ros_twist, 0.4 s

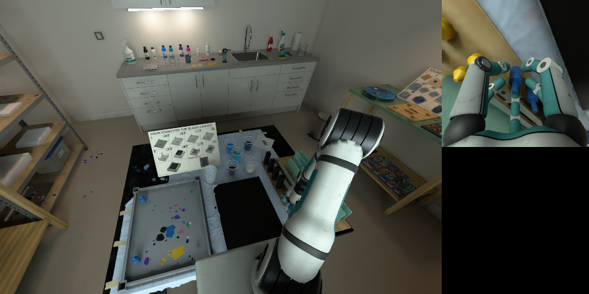R 364 -309 41, 0 0 -100, 100 0 0, 42, tips 0 -29 146, 28 -9 146, 17 23 146, -17 24 146, -27 -9 147. Base. Camera 22 166 915, 70 -16 -70, -23 -97 0

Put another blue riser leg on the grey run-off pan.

twist: {linear: {x: 0.000, y: 0.000, z: 0.000}, angular: {x: 0.00, y: 0.00, z: 0.00}}
gripper: {position: 0.018}
thumb: {thumb_x: 0.000, thumb_y: 0.032, thumb_z: 0.003}
index: {index_x: -0.033, index_y: 0.009, index_z: 0.001}
middle: {middle_x: -0.020, middle_y: -0.027, middle_z: 0.001}
ring: {ring_x: 0.020, ring_y: -0.026, ring_z: 0.003}
little: {little_x: 0.030, little_y: 0.010, little_z: 0.000}
cmd_vel: {linear: {x: 0.000, y: 0.000}, angular: {z: 0.000}}
